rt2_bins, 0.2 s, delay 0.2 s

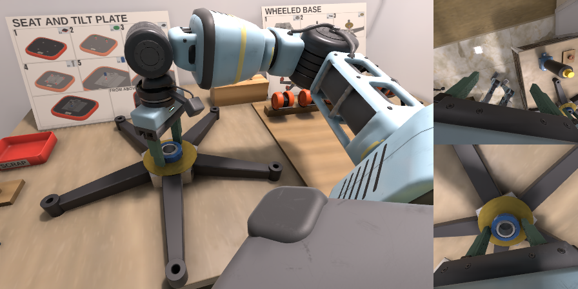R 500 -271 57, -1 0 -100, -30 95 1, 66. L 502 265 275, 0 0 -100, 44 -90 1, 110. Base. Head -52 40. Camera 206 -67 362, 47 -60 -65, -79 -62 0

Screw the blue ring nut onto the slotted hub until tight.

0 128 128 128 127 129 134 102 128 128 128 128 128 128 0 128 128 128 128 128
